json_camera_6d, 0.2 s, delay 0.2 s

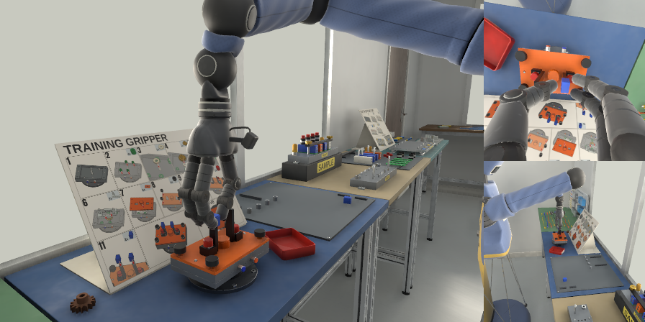R -53 98 620, -2 99 15, -56 11 -82, 25, tips 0 -24 177, 15 23 178, -15 23 179. Base. Camera 342, -1 -98 -19
{"arm": {"position": [-0.053, 0.098, 0.620], "rotation": [0.832, 0.100, -0.546, -0.555, 0.111, -0.824], "gripper": 0.025, "thumb": [0.000, -0.024, 0.177], "index": [0.015, 0.023, 0.178], "middle": [-0.015, 0.023, 0.179]}, "base": [0.000, 0.000, 0.000]}

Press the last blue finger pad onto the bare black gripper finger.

{"arm": {"position": [-0.052, 0.081, 0.617], "rotation": [0.832, 0.101, -0.546, -0.555, 0.111, -0.824], "gripper": 0.025, "thumb": [0.000, -0.024, 0.177], "index": [0.015, 0.023, 0.178], "middle": [-0.015, 0.023, 0.179]}, "base": [0.000, 0.000, 0.000]}
